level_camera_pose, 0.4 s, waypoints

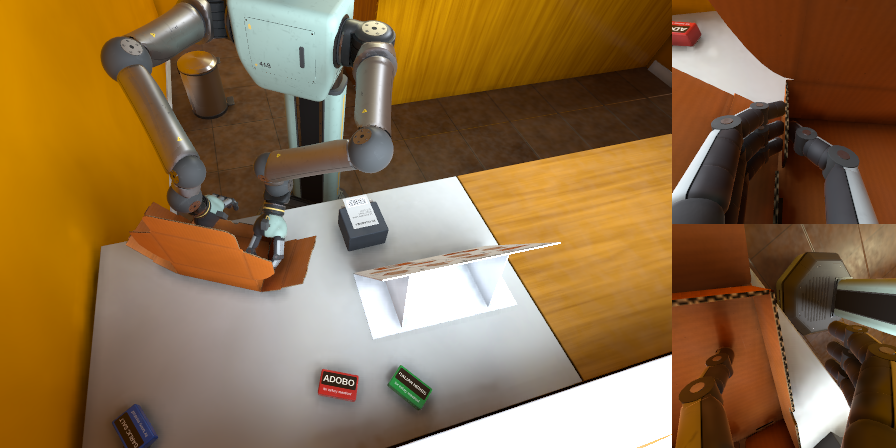R -304 889 609, 10 93 34, 26 -36 90, 101, tips 0 -65 148, 23 53 147, 0 54 147, -23 53 147. L -165 881 457, -16 53 -84, -98 1 19, 0, tips 0 9 144, 23 -6 146, 0 -6 146, -23 -5 147. Base. Camera 1713, 3 82 57, 100 -4 0
R424722402510593534526464590101t500500500i500500500m500500500r500500500 L459720364484553416402501519000t500500500i500500500m500500500r500500500 B500500500

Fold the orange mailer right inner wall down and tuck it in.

R422720401509593537521462590088t500509497i500493500m500493500r500492500 L459721364483551416402501520000t500473483i500514493m500516493r500517491
